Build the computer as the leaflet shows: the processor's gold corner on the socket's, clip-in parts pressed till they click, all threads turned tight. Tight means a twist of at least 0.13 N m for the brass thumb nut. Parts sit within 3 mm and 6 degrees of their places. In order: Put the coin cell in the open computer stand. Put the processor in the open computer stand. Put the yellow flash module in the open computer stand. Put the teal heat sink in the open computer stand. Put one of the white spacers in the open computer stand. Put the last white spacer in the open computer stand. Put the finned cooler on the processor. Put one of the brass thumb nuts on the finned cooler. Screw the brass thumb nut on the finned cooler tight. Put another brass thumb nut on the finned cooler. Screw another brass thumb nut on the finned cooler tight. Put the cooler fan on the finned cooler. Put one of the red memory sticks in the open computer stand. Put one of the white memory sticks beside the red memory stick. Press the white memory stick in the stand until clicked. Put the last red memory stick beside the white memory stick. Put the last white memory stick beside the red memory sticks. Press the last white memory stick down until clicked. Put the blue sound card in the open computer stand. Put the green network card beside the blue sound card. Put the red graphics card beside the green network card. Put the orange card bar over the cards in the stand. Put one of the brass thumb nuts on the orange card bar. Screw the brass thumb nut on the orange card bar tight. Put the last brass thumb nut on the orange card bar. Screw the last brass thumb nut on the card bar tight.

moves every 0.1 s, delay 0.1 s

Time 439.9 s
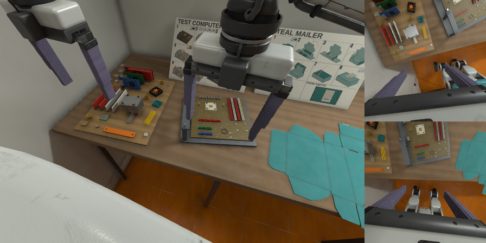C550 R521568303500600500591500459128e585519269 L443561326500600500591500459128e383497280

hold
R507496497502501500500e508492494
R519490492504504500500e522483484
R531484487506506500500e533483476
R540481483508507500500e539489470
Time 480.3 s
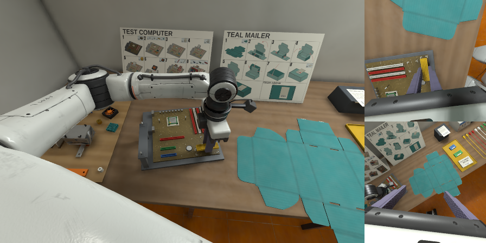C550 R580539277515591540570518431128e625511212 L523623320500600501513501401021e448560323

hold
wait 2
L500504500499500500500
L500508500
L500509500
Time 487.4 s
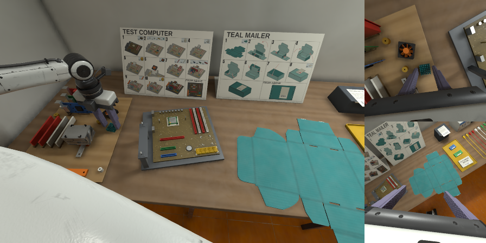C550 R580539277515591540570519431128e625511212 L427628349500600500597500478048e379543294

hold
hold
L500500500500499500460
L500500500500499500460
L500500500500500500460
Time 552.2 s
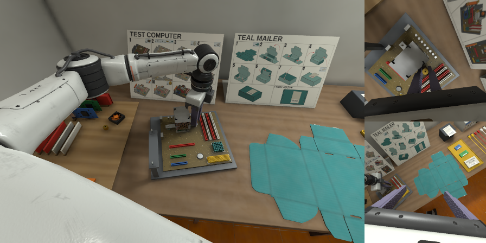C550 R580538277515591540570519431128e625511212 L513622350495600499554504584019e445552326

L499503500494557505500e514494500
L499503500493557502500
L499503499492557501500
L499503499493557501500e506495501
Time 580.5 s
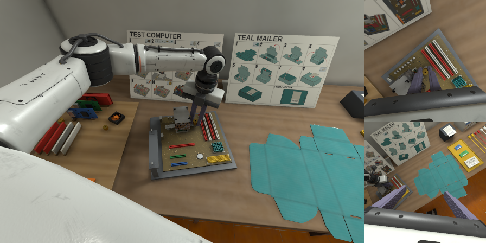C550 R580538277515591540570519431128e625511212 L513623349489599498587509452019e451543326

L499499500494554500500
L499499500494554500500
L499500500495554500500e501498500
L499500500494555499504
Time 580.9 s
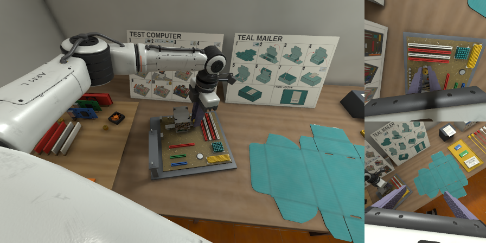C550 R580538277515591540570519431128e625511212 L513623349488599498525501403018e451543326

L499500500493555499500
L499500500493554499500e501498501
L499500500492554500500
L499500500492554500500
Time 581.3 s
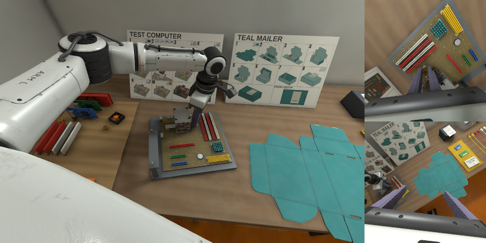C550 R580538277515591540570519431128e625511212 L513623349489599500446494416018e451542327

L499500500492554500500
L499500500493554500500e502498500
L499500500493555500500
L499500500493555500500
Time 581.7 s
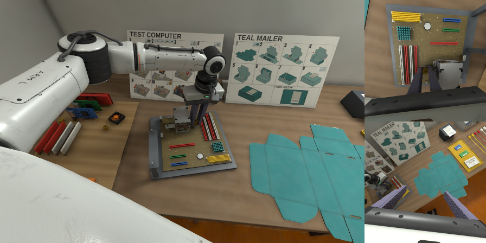C550 R580538277515591540570519431128e625511212 L513623349489599499401489492019e451542327

L499500500493555500500
L499500500493555500500e503498500
L499500500495543501500
L499500500498522501504
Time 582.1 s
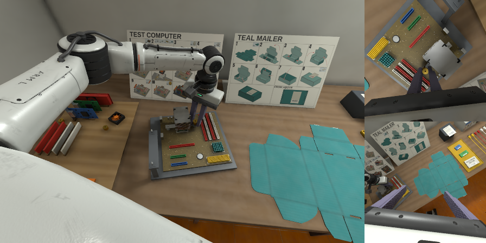C550 R580538277515591540570519431128e625511212 L513624349490599498421493562020e451542327

hold
hold
hold
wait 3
L499500500500501501510
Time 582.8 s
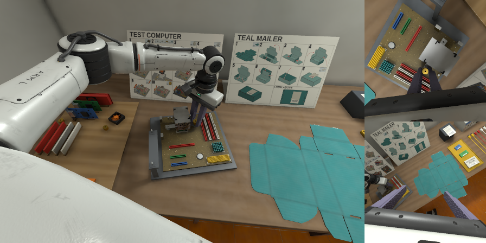C550 R580538277515591540570519431128e625511212 L513624349490599498425493566019e451542327

L499500500500501501505
L501494499500500501500
L502484500
L503476500
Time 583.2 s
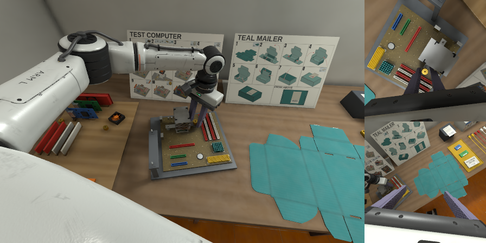C550 R580538277515591540570519431128e625511212 L513623349488599498425493566029e451542327

L503473500
L502471501
L501467501500499500500e500482500
L494464500500496500500e492479500
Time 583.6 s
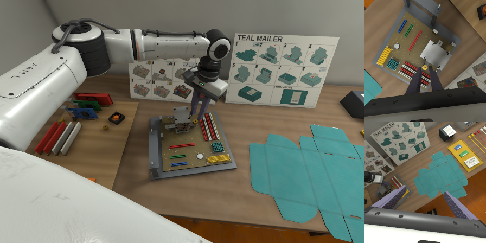C550 R580538277515591540570519431128e625511212 L514610349488599498425493566024e451535327

L485463500500490500500
L473470501500483500507
L462479501500475499500
L452489501500468499500
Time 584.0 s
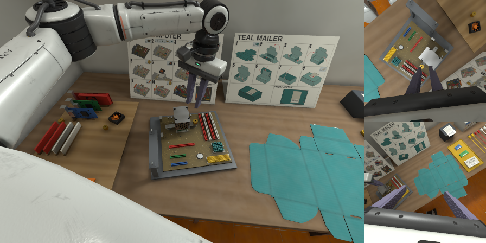C550 R580538277515591540570519431128e625511212 L508596350489599497416492554024e444529327

L445496502500463499500e447498493
L443500503500461499500e445498488
L442501502500460499500
L442501502500460500500
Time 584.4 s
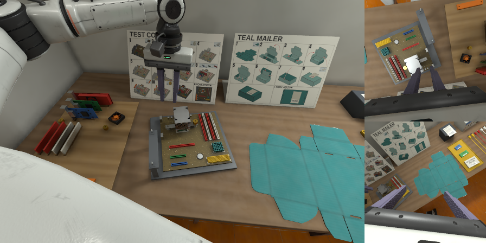C550 R580538277515591540570519431128e625511212 L482593351495600493400495497031e415528322

L442500503501460500500
L442500503501460501500
L441500503501461501500
L441500503501461501500
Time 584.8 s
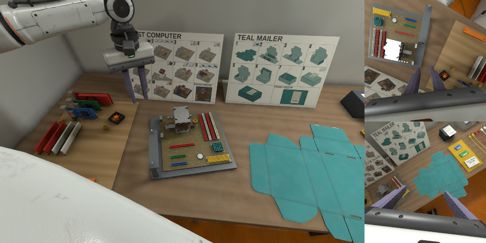C550 R580538277515591540570519431128e625511212 L457593352500600493420496440031e394531311

L441500503501461501500
L442500503501461501500
L442500503501460501500
L441501503501460501500
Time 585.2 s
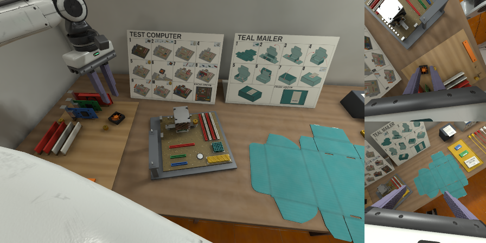C550 R580538277515591540570519431128e625511212 L431593354503600496467497406031e381533297

L440501504500461502500
L440500504500461502500
L441500504501461502500
L441500503501461502500
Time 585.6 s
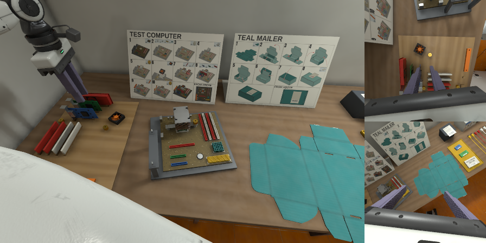C550 R580538277515591540570519431128e625511212 L408593355503600498520497402031e375535289

L441500503500461502500
L444503503500463502500
L451509502500467502500
L461516502500474502500
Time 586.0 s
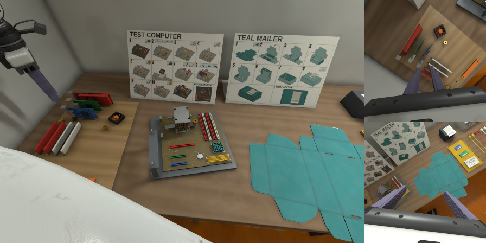C550 R580538277515591540570519431128e625511212 L383594357502600500571498429031e372535283

L473524501500483501500
L484528501500490501500
L493528500500495501500
L498521500
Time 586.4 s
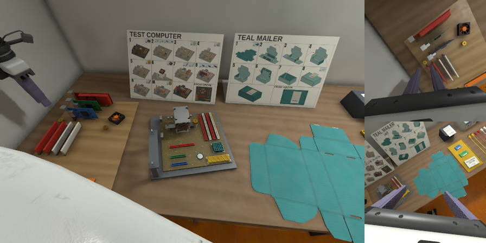C550 R580538277515591540570519431128e625511212 L370605357500600499589499454031e372536283

L500510501
hold
hold
hold
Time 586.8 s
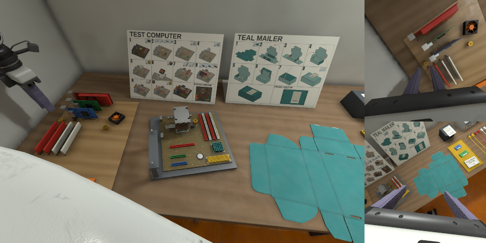C550 R580538277515591540570519431128e625511212 L370609358500600500589500454031e372536283

L501510500
L502520500
L502525500
L502526500
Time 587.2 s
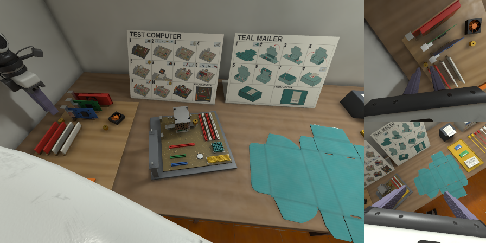C550 R580538277515591540570519431128e625511212 L370616358500600500589500454031e372536284

L502526500
L501525500
L501522501
L501518500
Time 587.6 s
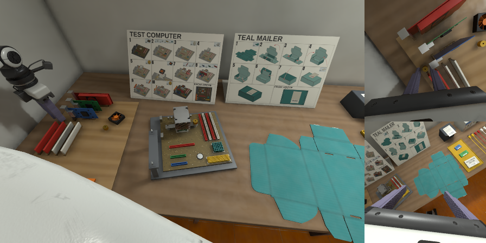C550 R580538277515591540570519431128e625511212 L371626357500600499589500454031e373537285

L500510500
hold
hold
L500500500501500500494
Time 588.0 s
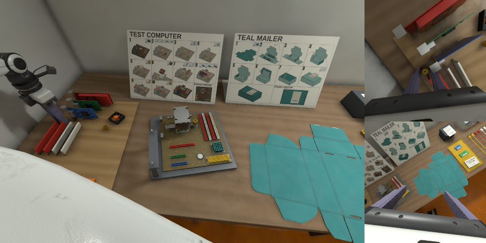C550 R580538277515591540570519431128e625511212 L371630358500600500589500454031e374538287

hold
hold
hold
L500500500500500500494
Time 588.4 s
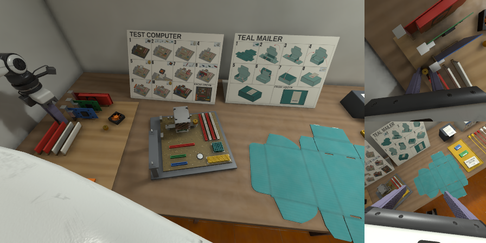C550 R580538277515591540570519431128e625511212 L371630358500600501589500454025e374538286

hold
L500500500500500500494
hold
L500500500500500500494
hold
L500498500
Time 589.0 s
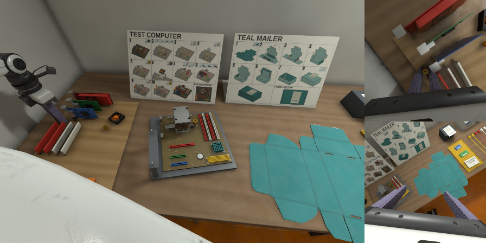C550 R580538277515591540570519431128e625511212 L371630358500600501589500454019e374538286

L500487500
L500478500
L500483499
L500494499
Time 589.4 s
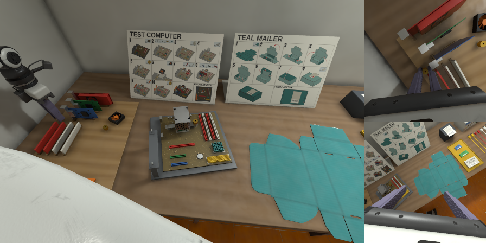C550 R580538277515591540570519431128e625511212 L371623358500600501589500454019e373537285

hold
hold
L500484500
L501468500
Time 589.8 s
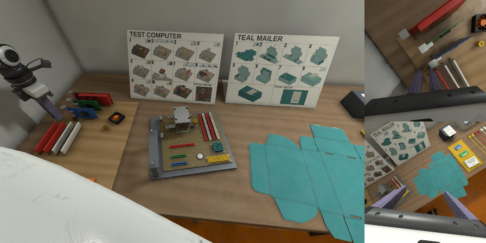C550 R580538277515591540570518431128e625511212 L371621357500600501589500454019e373536284

L504457500499498500500
L509455500499496500500
L518462498499492500500
L529472497500488500500
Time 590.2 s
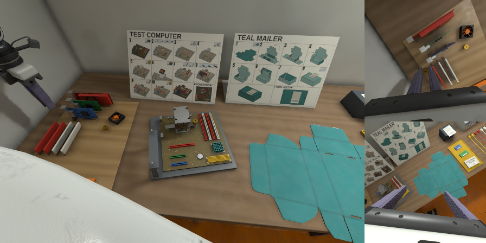C550 R580538277515591540570518431128e625511212 L374604358500600500591500458019e372535282

L541484496500483500500
L550493496499480500500
L555498495499478500500
L557500495499476499500
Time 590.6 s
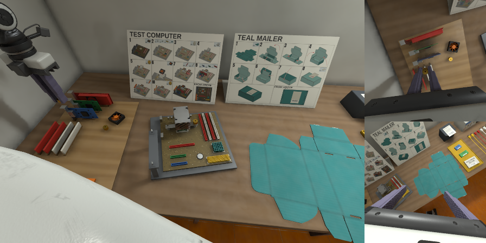C550 R580538277515591540570518431128e625511212 L395598355499600500599501487019e373535284

L558501495500476499500
L558500495500476499500
L558500495500475499500
Re500500500 L557500495499475499500e516497524
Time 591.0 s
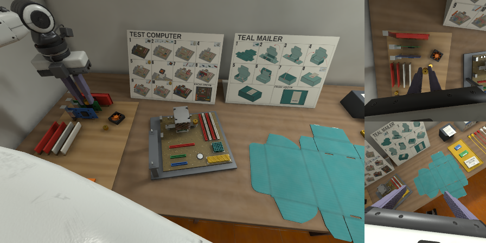C550 R580538277515591540570518431128e625511212 L417598353499600500598501519019e376536290

L557500495500476499500
L557499495500476499500
L557501494500476500500
L558500495500476500500
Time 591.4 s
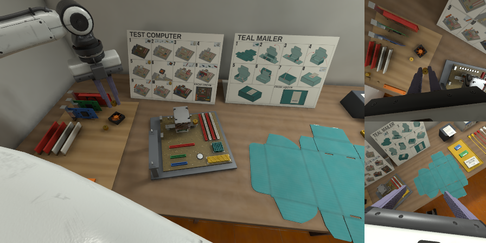C550 R580538277515591540570518431128e625511212 L442598351499600500585501552019e384535301

L558500495500476499500
L557501495500476499500e535498526
L554502496500476499500e536498525
L551504496500478499500e537500522
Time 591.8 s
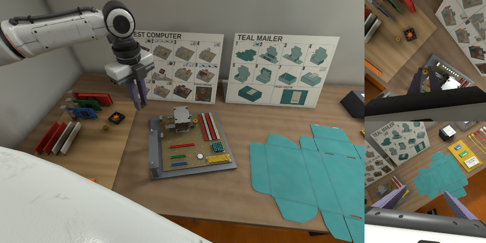C550 R580538277515591540570518431128e625511212 L467598348499600499562501579019e399535314

L542512496500482499500e530503516
L530521497501487500500
L519528499501492499500
L512532499500495499500
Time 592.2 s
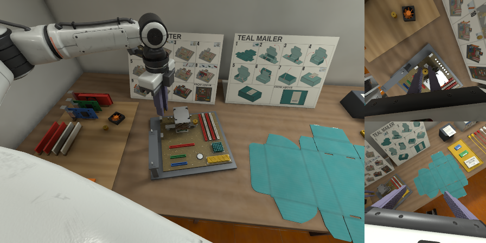C550 R580538277515591540570518431128e625511212 L484607347499600500540501592019e414538322

L505532499
L501527500
L500515500
L500505500
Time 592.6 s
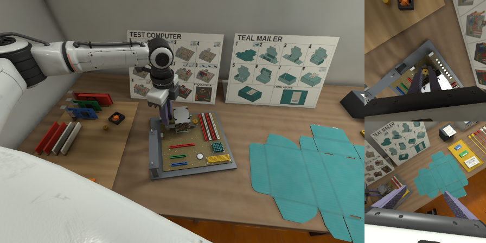C550 R580538277515591540570519431128e625511212 L486618346500600499538501592019e415542322

hold
hold
L499502499501500500500
L499506498
L499508499
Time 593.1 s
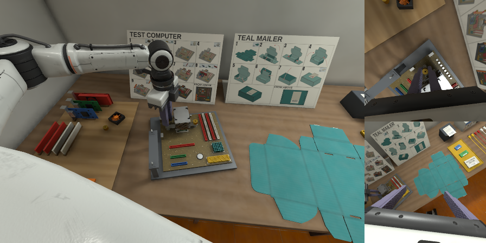C550 R580538277515591540570519431128e625511212 L486619346500600500538500592019e415543322

L500507500
L500507500
L500507500
L500505500
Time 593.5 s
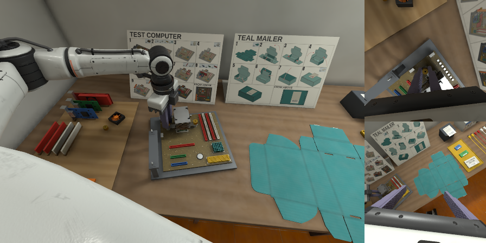C550 R580538277515591540570519431128e625511212 L485622346500600500538500592019e415544322

hold
hold
L500503500502524497500e494497498
L500503500503548494500
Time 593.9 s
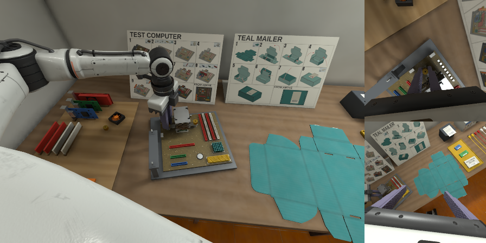C550 R580538277515591540570519431128e625511212 L486622346501600501550499586019e414544322

L500503500504558493500
L500503500505559493500
L499503500506559496500e489498495
L499502500507558499500
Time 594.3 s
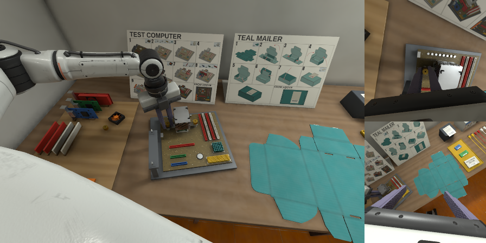C550 R580538277515591540570519431128e625511212 L486623346511599501598489517019e409544319

L499502500507558500500
L499502500507558501500
L498502500507559501500e499496500
L498502500507559501500
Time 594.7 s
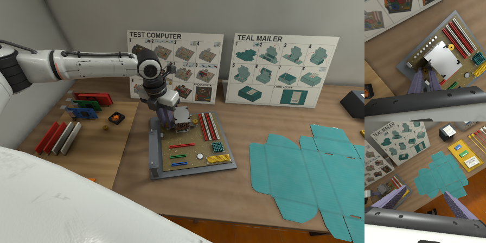C550 R580538277515591540570519431128e625511212 L486623346512599502576492436019e408543319

L498502500507558502500
L498502500507558502500
L498502500507558502504
L498502500508558502500e499496500
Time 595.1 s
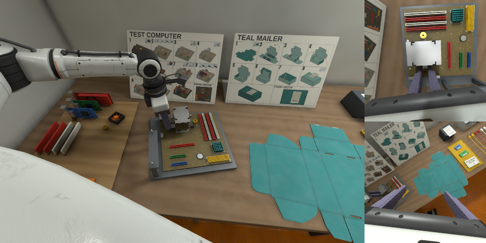C550 R580538277515591540570519431128e625511212 L486623346513599501511500401018e408542319

L498501501509559502500
L498501501509559502500
L498501501508558501500
L498501501508558501500e497496499
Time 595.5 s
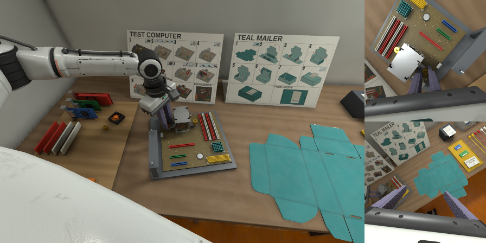C550 R580538277515591540570519431128e625511212 L486623346512599500424509435018e409542320

L498501501509559500500
L498501501509559500500
L498501501508558501500
L498500501508558501500e500498500
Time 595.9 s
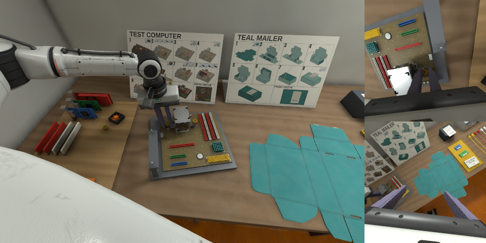C550 R580538277515591540570519431128e625511212 L486623346512599502401512507019e409541320

L498500501507559501500
L498500501506555500500
L499500501504534500500
L499500501502512500500
